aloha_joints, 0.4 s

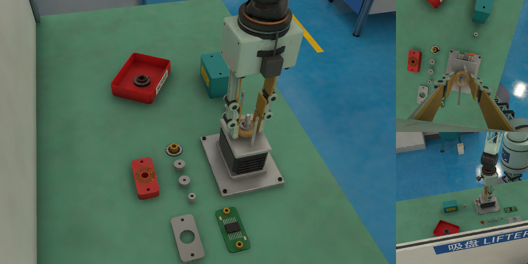R joints -38 38 118 1 25 -132, 554 413 133, -1 0 -100, -18 -98 0, 46. Torso joints 166. Base. Camera 102 818 732, 58 -36 -73, -50 -87 3
[-0.665, 0.659, 2.056, 0.009, 0.431, -2.300, 0.26, 0.166, 0.000, 0.000, 0.000]

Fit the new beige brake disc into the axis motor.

[-0.670, 0.655, 2.067, -0.001, 0.414, -2.174, 0.23, 0.166, 0.000, 0.000, 0.000]
